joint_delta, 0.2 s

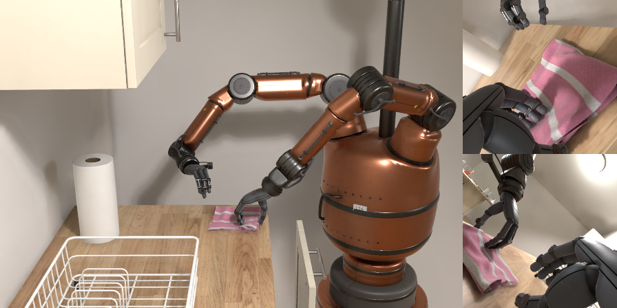R joints 44 69 11 61 -130 -76 45, 542 -281 969, 26 63 -74, 28 68 68, 30, tips 13 18 104, 18 60 106, 3 61 105, -11 61 103. L joints -8 67 11 94 21 -7 -66, 522 -100 927, 4 -4 -100, -64 77 -5, 41, tips 13 -13 104, 18 -66 106, 3 -66 105, -11 -66 102. Torso joints 236. Camera 1668 1024 1694, -65 -68 -33, -72 69 -1

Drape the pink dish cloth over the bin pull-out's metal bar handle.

R499502500497500499502500t500500500i500500500m500500500r500500500 L507512504495493495498501t500500500i500500500m500500500r500500500
